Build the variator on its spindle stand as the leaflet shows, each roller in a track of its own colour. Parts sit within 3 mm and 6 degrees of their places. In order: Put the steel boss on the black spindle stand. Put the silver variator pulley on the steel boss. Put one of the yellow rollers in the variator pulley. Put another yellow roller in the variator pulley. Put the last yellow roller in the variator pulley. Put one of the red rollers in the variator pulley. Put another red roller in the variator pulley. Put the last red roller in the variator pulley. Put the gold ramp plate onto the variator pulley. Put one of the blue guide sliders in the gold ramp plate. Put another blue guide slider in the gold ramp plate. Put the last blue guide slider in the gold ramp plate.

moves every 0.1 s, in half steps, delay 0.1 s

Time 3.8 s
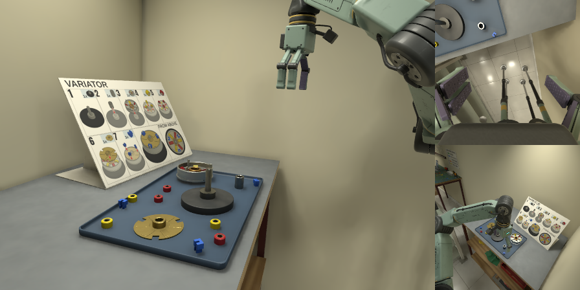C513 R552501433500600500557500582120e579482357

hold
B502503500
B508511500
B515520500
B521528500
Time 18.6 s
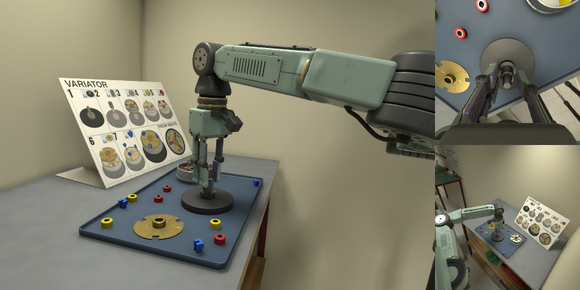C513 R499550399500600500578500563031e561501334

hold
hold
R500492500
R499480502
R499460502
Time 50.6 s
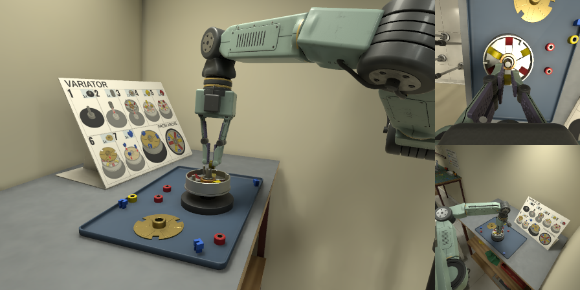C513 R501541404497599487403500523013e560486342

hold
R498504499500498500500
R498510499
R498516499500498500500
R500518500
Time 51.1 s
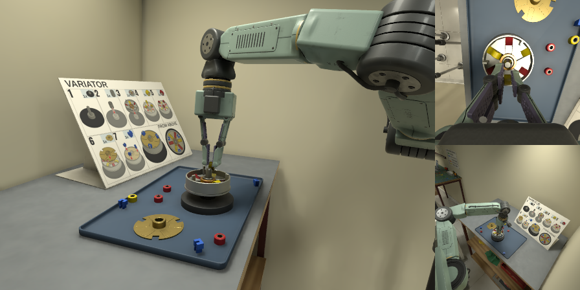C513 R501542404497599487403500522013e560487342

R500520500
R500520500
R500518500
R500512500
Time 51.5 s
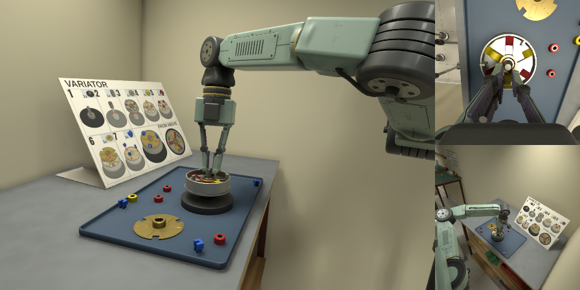C513 R501546404497599487402500522013e559489341

hold
hold
hold
R498500499500500500510
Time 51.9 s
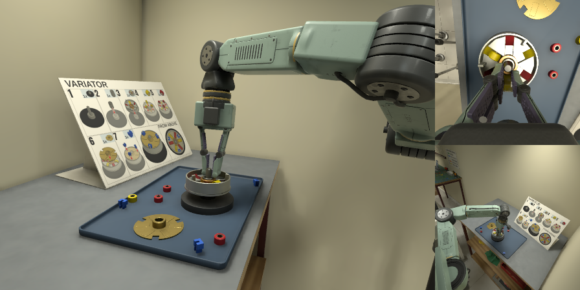C513 R501548404497599487402500522013e559489341

R498500499500500500504
hold
hold
hold
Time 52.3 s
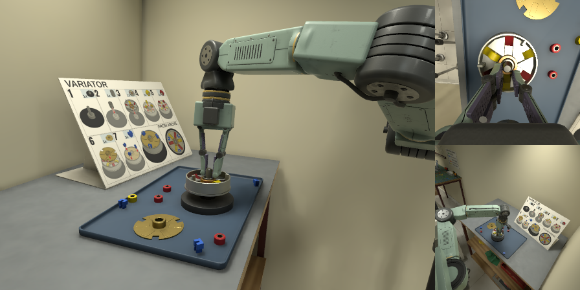C513 R500548404497599487402500522017e559489341

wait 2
R502484501
R498468499502496501508e505482504
R478458495512480499500e505486502
R456458492525462498500
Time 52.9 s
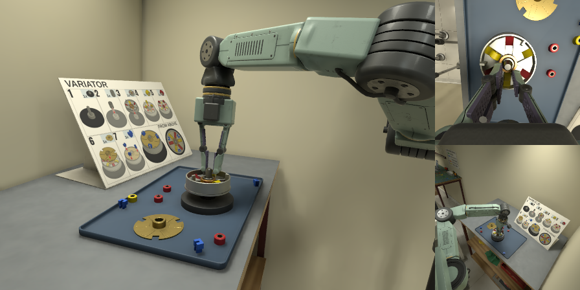C513 R500543403497599488402500519021e560487342

R429474487533446499500
R413494484536440503500
R407510483536442507500e489538491
R402516484535440511500e494538489
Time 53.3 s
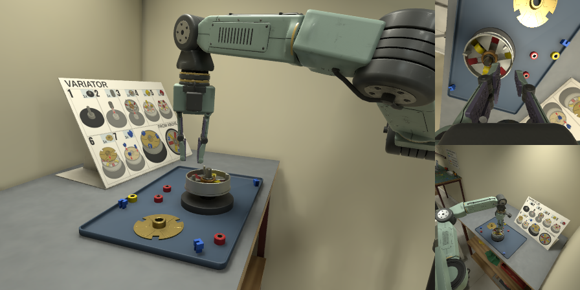C513 R484539401497599512402500480025e558493340

R405524483533442514500e497540486
R407532483533440519500e504546480
R423546486530442522500e517548470
R441556490525446524500e526548466
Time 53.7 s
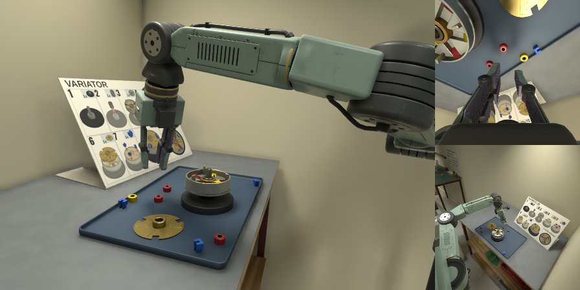C513 R464544397478593530420501440025e558503337

R465554496516464518500e519532476
R486544498507482510500e515508487
R498524499e510498493
R502508501e506498496
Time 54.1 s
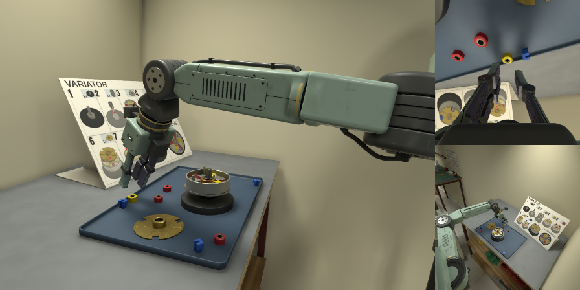C513 R458555396462587532435500424025e561506334

Re503498499
hold
hold
R499504502
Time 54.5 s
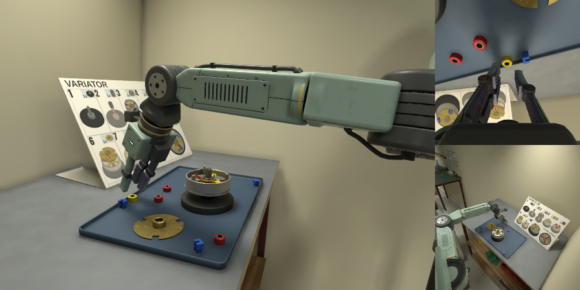C513 R458555396462587532435500424025e561506334

R499510502502502501500
R499516502
R500520500500502500500
R499518502
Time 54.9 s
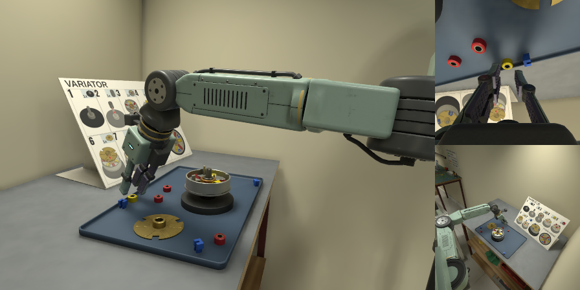C513 R458558396462586533434500425025e561508333

R500514500
R500508500
hold
hold
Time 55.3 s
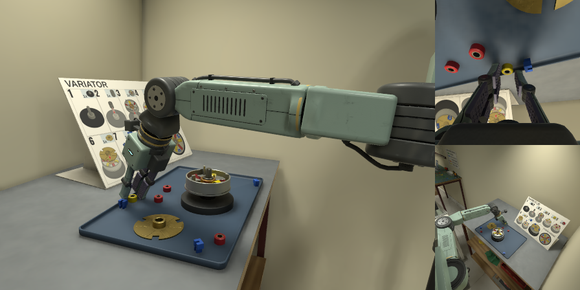C513 R458560397462587533434500425025e561509333

R500500500500500500491
hold
hold
hold
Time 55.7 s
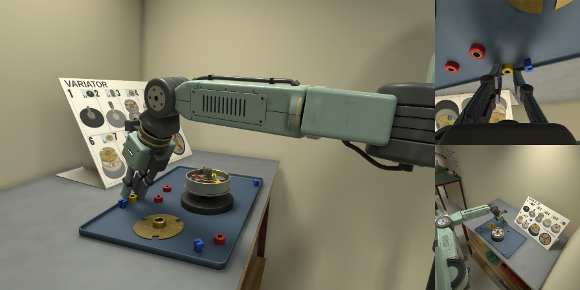C513 R458560397462587533434500425019e561509333

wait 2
R501486498497506497500
R502474495492518492500
R505476483479540484500e462474536
R511484474465564476500e444468558
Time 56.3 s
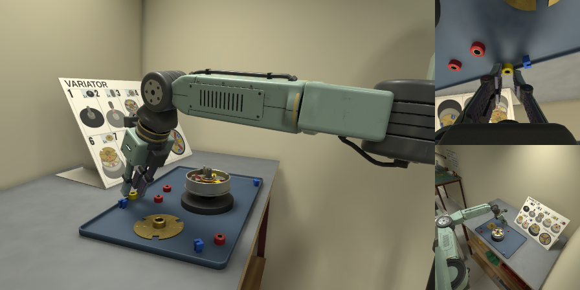C513 R458557395469589532427500432019e557506337

R518492469457576474500e440466568
R524498465451580478500e451468562
R525506463447580486500e471468546
R523514468450576494500e485472529
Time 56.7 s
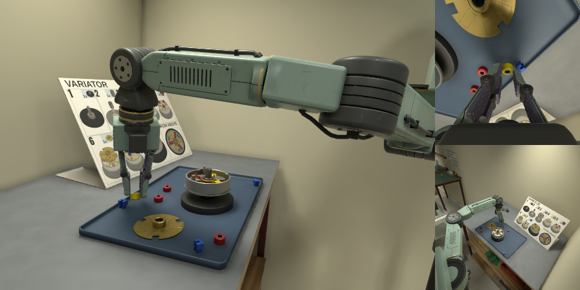C513 R463555388497599510402499482019e547500349

R515520480463556499500
R508522491476536500500
R504516500489516500500
R502508505
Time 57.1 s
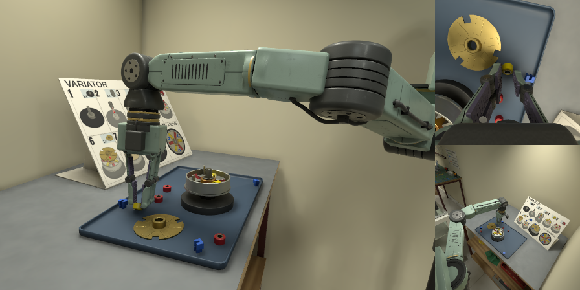C513 R465559385498599487402500518019e547498350

R502506510
R501506512
R501510512500500500500
R502510510500500500510
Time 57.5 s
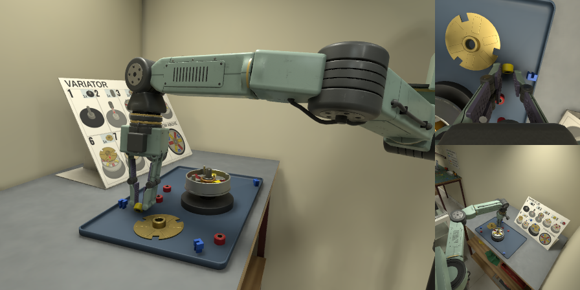C513 R466560387497599486402500519020e546498351

R502508505500500500505
hold
hold
R500498500
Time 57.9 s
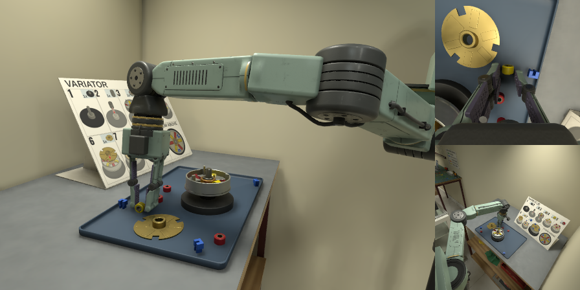C513 R466561388497599486402500519025e546499351

R500492500500502500500
R498486499502512501500
R497482497504542500500e508494491
R496480494505572498500e514500484
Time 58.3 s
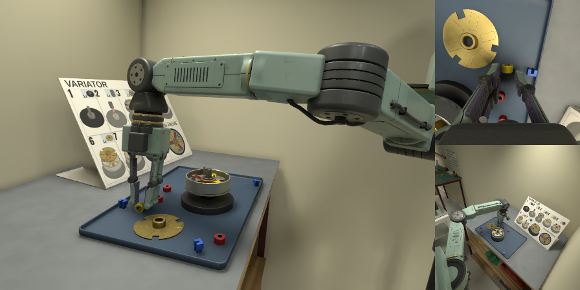C513 R466558387495599489408500539025e547498350

R494486493506588496500e509510484
R494494493507596494500e506518485
R492498494506602492500e501518494
R492500494504602491500e496520500
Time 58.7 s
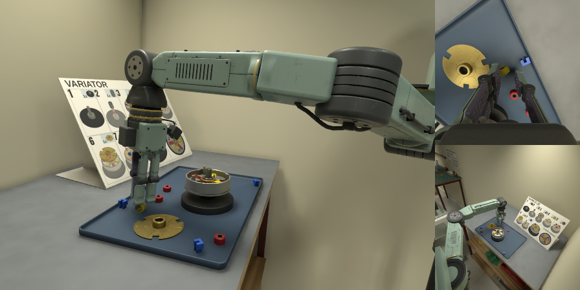C513 R464557386495600497447500585025e548501347

R492500494503598493500e491516505
R493500495501588492500e489512510
R495500498500568496500
R496500498499546497500
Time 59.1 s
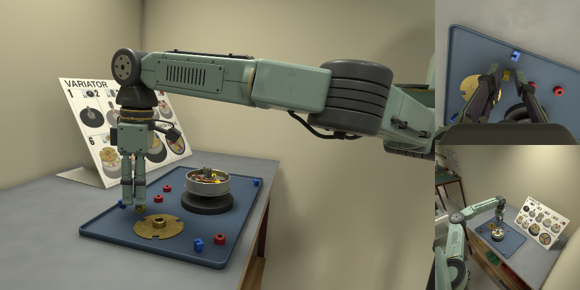C513 R463557385499600500513500599025e546504349

R499500497499522497500
R500500500
R500500500500500500500
R500500500
R500502500
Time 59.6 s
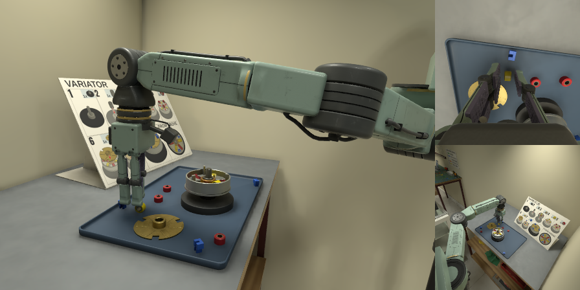C513 R463557385500600500518500598025e545504349

R499506502500504500500
R498510504500508500500
R499512502
R500512500
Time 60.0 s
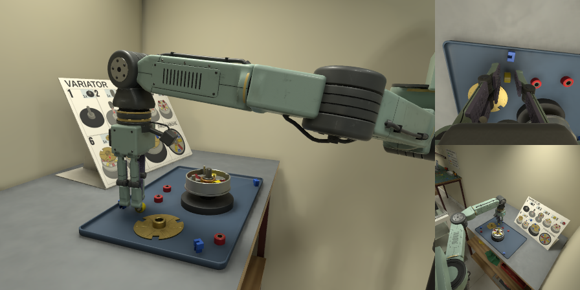C513 R462559385500600500522500598025e545505349

hold
hold
R500500500500500500484
hold
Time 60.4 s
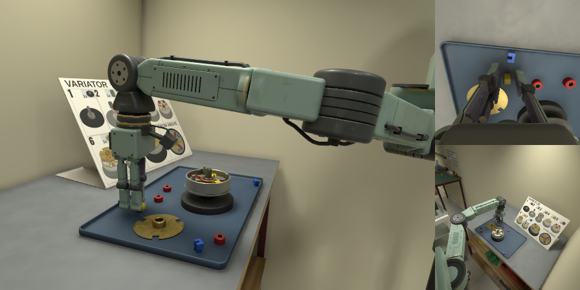C513 R463559385500600500522500598024e545506349

hold
hold
hold
hold
